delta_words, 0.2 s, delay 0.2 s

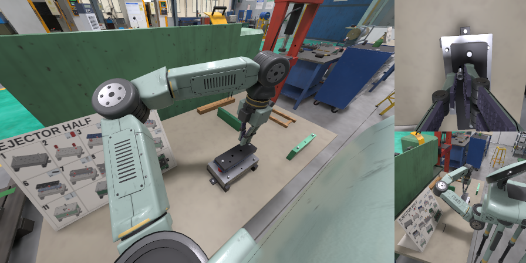R 174 349 345, 0 100 0, 50 0 -87, 9. Base. Camera 505, 0 67 74, 100 0 0

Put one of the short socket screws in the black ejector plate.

R right 1 down 13 tipaway 1 tipleft 1 close 2 B500500500
